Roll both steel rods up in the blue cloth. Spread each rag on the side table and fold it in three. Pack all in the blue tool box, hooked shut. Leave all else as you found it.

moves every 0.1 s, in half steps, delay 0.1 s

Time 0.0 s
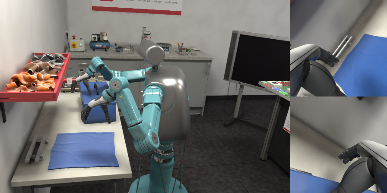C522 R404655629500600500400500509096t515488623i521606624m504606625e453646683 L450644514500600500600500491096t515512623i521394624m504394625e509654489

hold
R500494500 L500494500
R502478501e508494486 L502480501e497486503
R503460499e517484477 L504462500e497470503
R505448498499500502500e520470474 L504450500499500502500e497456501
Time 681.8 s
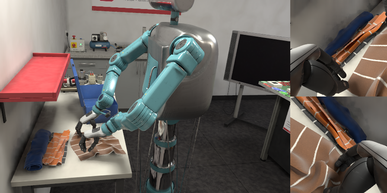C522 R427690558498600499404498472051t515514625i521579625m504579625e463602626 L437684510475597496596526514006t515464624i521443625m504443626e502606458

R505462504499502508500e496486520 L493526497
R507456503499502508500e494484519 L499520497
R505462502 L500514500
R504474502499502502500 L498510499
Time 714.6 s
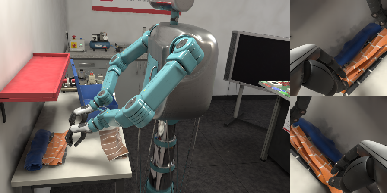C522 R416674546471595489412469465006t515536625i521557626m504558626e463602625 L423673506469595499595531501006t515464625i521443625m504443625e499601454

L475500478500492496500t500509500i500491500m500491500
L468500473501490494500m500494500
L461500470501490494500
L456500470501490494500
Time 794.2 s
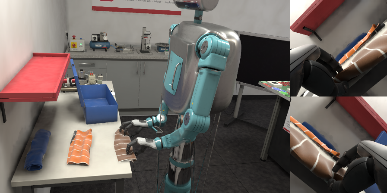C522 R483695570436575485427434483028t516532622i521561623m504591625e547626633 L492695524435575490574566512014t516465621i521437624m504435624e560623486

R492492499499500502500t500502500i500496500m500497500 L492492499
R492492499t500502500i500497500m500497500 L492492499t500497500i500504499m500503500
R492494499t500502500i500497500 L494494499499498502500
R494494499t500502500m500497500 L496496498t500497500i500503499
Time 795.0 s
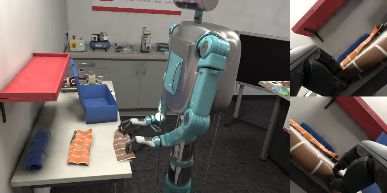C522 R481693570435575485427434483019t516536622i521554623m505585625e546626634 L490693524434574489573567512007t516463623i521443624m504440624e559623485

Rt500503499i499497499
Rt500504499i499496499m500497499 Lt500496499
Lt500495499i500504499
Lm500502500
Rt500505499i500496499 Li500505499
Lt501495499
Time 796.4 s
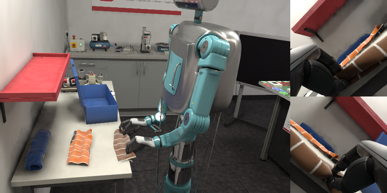C522 R481693570435575485427434483014t516536623i521552625m505579624e546626634 L490693524434574489573567512002t516462623i521445625m504444624e559623485

Ri499495498
Rt501509497i499493497m500498500 Lt501491497i499507497m500503499
Rt501514496i499490496m500497500 Lt501486495i499510496m500504498
Rm500497500
Ri499490496m500497500 Li499510496
Rt501514495i499489496
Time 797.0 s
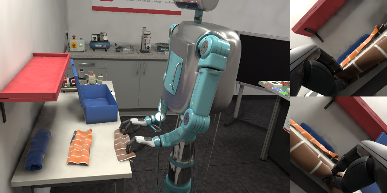C522 R481693570435575485427434483010t515539623i521552625m505576624e546626634 L490692524434574489573567512001t515461623i521445625m504445624e559623485

Ri498488496m500498500 Lm501504499
Rm500498500
Rt502514495i498487495 Lt502487495
Rt503515495m500498500
R498498499i500486495 L498500499i500511496
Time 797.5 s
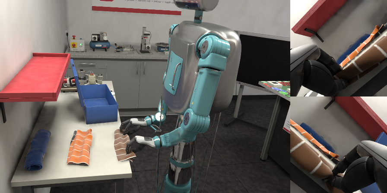C522 R481693570435575485427434483009t514539623i520552625m505573624e546626634 L490692524434574489573567512001t515461623i521445624m505445624e559623485

R497494501499500502500 L498496499
R497490501t503516494m500499499 L496492498498502499500
R496486500t503517494i499486494m500498500 L495488498t502486495m500505498
R492486499502502501500i498486494 L490486498
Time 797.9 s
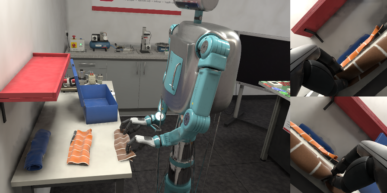C522 R481691570435574484428433483008t515538624i522551626m505571624e546626635 L489691524434574489574567511000t516461623i522447624m505446625e559622484

R486490498 L487490499
R482494496t502517494 L484494497t501486495
R480498496i499484494 L482496496
R483500495 L482498496
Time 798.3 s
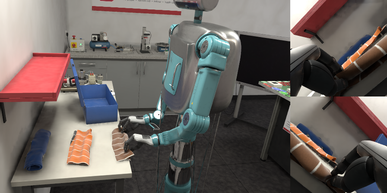C522 R478689569434574486428433484006t512540623i519552626m505570624e545626635 L486689523434574489573567511000t516461623i522446624m504446624e558622482

R486500496t505517493m500499499 L486500498i498510496
R492500499t505518493 L490500498
hold
hold
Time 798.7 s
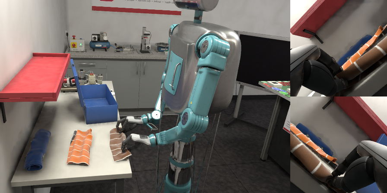C522 R475689568434574486428433484006t511539624i517551626m505569623e544626634 L484689523434574489573567511000t515461623i521446625m504446624e557621482

hold
R497496501 L498496499501500498500t502485495
R496490500501498498500 L496490498
R494484499500500496500 L495484498502500496500
R490480498500500496500 L492480499501500494500t502485494i499511496m500505498e492490479
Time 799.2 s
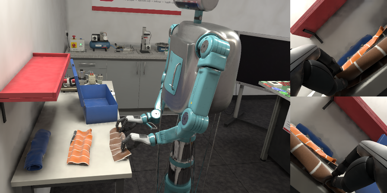C522 R474688569435575485427434483006t511539624i517551626m505569623e544626635 L483688523435575490574566511000t515460623i521446625m504446625e557621481

R488476497500500496500 L488476497501500494500
R487474499502500495500 L486474496501500494500
R489476500502500495500 L490476498
R492480499502498496500 L492480499502500496500m500505498
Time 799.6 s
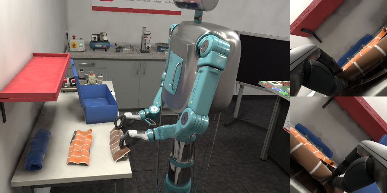C522 R472683568438577486424437483006t511539624i517551626m505569623e544625638 L481683522438578490577563512000t515460623i521446625m504446625e556619477

R494486499 L495486498
R496492500499500497500 L495490498501500498500i500512496
R497496501 L498496499t502484494m501505498
Li499512495
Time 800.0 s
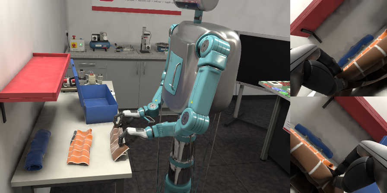C522 R471680568440579486423438482006t511539623i517551626m505569623e544625639 L480680522440579491578561512000t515461624i521447625m504447625e555618474

Lm501506498
hold
hold
hold
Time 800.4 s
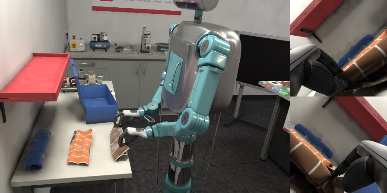C522 R471680568440579486423438482006t511539623i517551626m505569623e544625640 L480680522440579491578561512000t515461624i521447625m505447625e555618474

hold
hold
hold
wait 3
R502504501501500503500 L502504501
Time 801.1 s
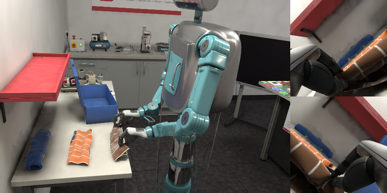C522 R471680568440579486423438482006t510539623i517551626m505569623e544625640 L480680522440579491578561512000t515461624i521447625m505447625e555618474

R502510501 L504510500499500502500
R504518502499500502500 L506518501500500504500
R506522501498500504500 L508522501499500506500
R506526501499502506500 L510526502499500506500
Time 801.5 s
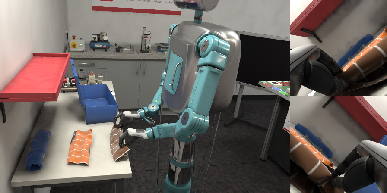C522 R471682568439578486424437482006t510539623i517551626m505569623e544625639 L481682522438578491577562512000t515461624i521447625m505447625e556618476

R506526501499500506500 L512526503498500505500
R506524501500500504500 L510524502498500505500
R505520502498500504500 L508520501500500504500
R504514502 L506514501
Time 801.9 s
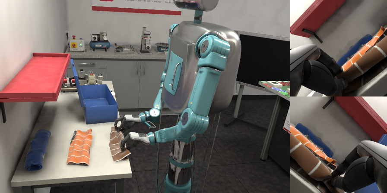C522 R473687568436575486427434483006t510539623i517551626m505569623e543625635 L483687523435575490574566511000t515461624i521447625m505447625e557621480

R502510501 L504510500499500502500
hold
hold
R500502500
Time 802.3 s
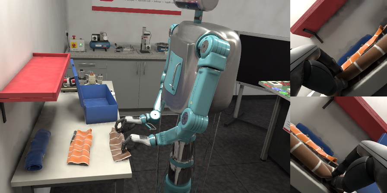C522 R473689568435574485428433484006t510539623i517551626m505569623e543626633 L484690523434574490573567511000t515461624i521447625m505447625e557621483

hold
hold
R500496500t506513496i503488496m500501501
R502488501t505498500i503501500m499504502
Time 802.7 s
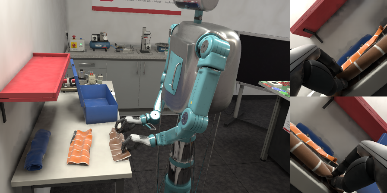C522 R473689568435574485427433483006t510539623i517551626m505569623e543626633 L484690523434574490573567511000t515461624i521447625m505447625e557621483

R508486501t504482501i503521501m499507502
R514486502t503478501i501525500m500507501
R522490505t501479500i501524498
R526494505t500490500i500512498m500502500
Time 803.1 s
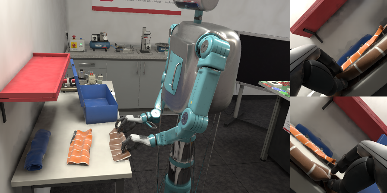C522 R475687569435575485427433483028t515527625i521565627m504575625e544625636 L484690523434574490573567511000t515461624i521447625m505447625e557621482

R524498504
R523502503
R514502502
hold
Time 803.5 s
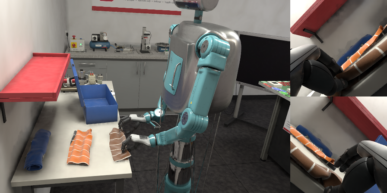C522 R480686570435574485427433483045t515516624i521577625m504577625e548625638 L484690523434574490573567511000t515461624i521447625m505447625e557621482

hold
hold
R495502496t500498500i500503500m500502500
R491506490
R489510486501500503500m500502500
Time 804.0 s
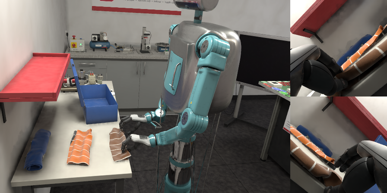C522 R480687569435574485427433483046t515516625i521577625m504577625e548625637 L484690523434574490573567511000t515461624i521447625m505447625e557621482

R488516488
R491522492500500500500
R495528496
R497528497
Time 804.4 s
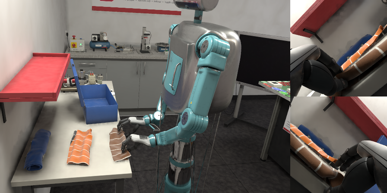C522 R478690567434574485428433483050t515515625i521579625m504579625e545626632 L484690523434574490573567511000t515461624i521447625m505447625e557621482

R499526497
R498520499
R500514500
hold
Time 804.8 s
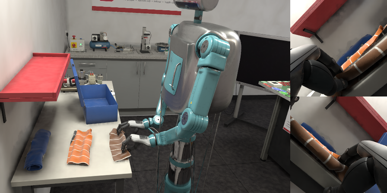C522 R478695567434574485428433483050t515515625i521579625m504579625e543626628 L484690523434574490573567511000t515461624i521447625m505447625e557621482

R500502500
hold
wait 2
R500502500
R500504500
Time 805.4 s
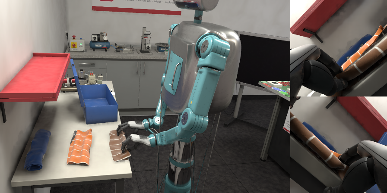C522 R478696567434574485428433483050t515515625i521579625m504579625e543626627 L484690523434574490573567511000t515461624i521447625m505447625e557621482

R500504500
R500504500
R500504500
R500504500
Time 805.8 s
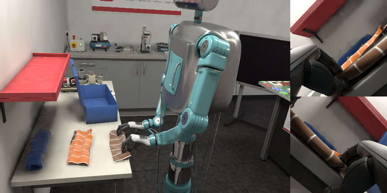C522 R478697567434574485428433483050t515515625i521580625m504579625e543626626 L484690523434574490573567511000t515461624i521447625m505447625e557621482

hold
hold
hold
R504502500i500499501 L504502502
R511502500 L510502502
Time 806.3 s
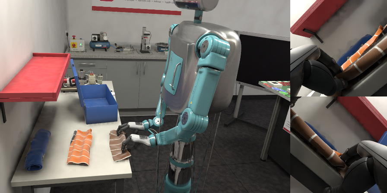C522 R478697567434574485428433483050t515515625i521580625m504579625e543626626 L484690523434574490573567511000t515461624i521447625m505447625e557621482

R518500504 L514502504
R522500505 L518502504
R522502505 L518504504
R518500504 L516504503
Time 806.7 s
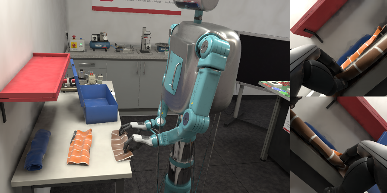C522 R481697567434574485428433483050t515515625i521580626m504580625e545626627 L487690523434574490573567511000t515461624i521447625m505447625e558622483

R514500502i500498499 L512502503
R510502502 L508502501
R506502501 L504502500
hold
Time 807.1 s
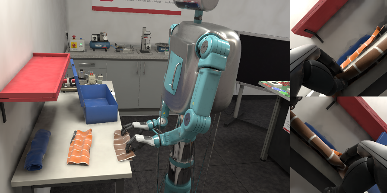C522 R484697568434574485428433483050t515515625i521580625m504580625e546626628 L489691524434574490573567511000t515461624i521447625m505447625e560622483

R500500500
hold
L500500500
R500496500
R500490500499498502500
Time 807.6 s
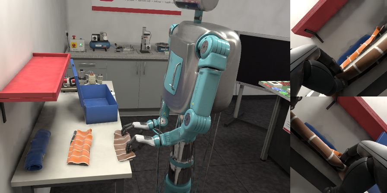C522 R484697568434574485428433483050t515515625i521579625m504579625e547626628 L489691524434574490573567511000t515461624i521447625m505447625e560622483

R499486497498496504500
R495484496498494505500
R488488493499492506500i500501500
R481494489499494506500
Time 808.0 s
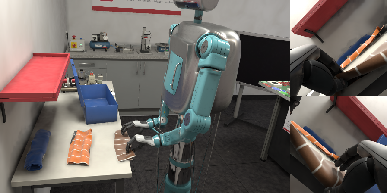C522 R484694567433572482430431482049t515515625i521578625m504579625e546626630 L489691524434574490573567511000t515461624i521447625m505447625e560622483

R477498488498494505500
R476496485498494505500
R483492490498496505500
R490488493498498504500
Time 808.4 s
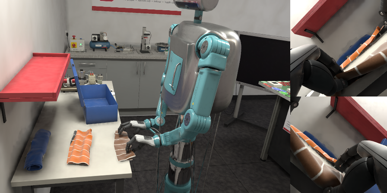C522 R479693564431569479434427479050t515515625i521579625m504579625e543626628 L489691524434574490573567511000t515461624i521447625m505447625e560622483

R497482497498498504500
R498480499
R500484500
R498490499
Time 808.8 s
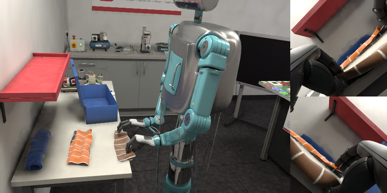C522 R478690564430567477436426480050t515515625i521579625m504579625e542626630 L489691524434574490573567511000t515461624i521447625m505447625e560622483

R500496500
hold
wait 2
R502504501
R504508502
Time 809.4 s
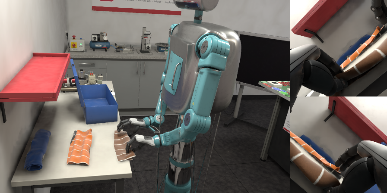C522 R478689564429567477436426480050t515515625i521579625m504579625e542626631 L489691524434574490573567511000t515461624i521447625m505447625e560622483

R504514500
R504518500501500498500
R504524502502500496500
R504526502
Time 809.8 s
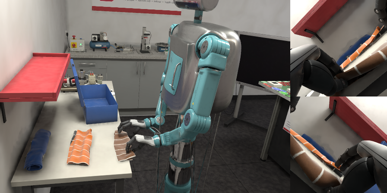C522 R479691564430567477436426479050t515515625i521579625m504579625e542626629 L489691524434574490573567511000t515461624i521447625m505447625e560622483

R502522501501500498500
R502518501501500498500
R501514503
R500510500
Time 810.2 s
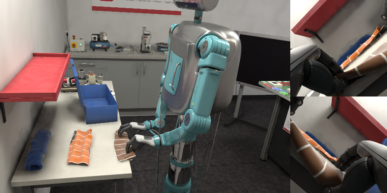C522 R479696564431569478435427479050t515515625i521579625m504579625e541626625 L489691524434574490573567511000t515461624i521447625m505447625e560622483

R500504500
hold
hold
hold
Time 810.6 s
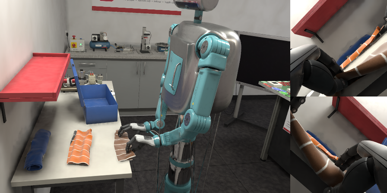C522 R480697564431569478435427479050t515515625i521579625m504579625e541626623 L489691524434574490573567511000t515461624i521447625m505447625e560622483

hold
R500502500
R500504500
R498504499
R500504500
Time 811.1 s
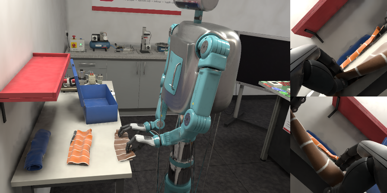C522 R480698564431569478434428479050t515515625i521579625m504580625e541626623 L489691524434574490573567511000t515461624i521447625m505447625e560622483

R500504500
R500504500501500498500
hold
Ri500499501
